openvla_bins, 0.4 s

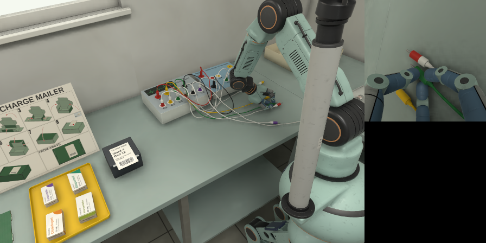R 426 -87 1244, 74 39 55, -64 67 37, 11, tips 0 -18 147, 11 1 144, -12 2 145. Base. Camera 785, -6 -75 -65

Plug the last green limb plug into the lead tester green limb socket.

127 126 126 128 128 128 0 128 128 128 128 128 128 128 128 128 128 128 128
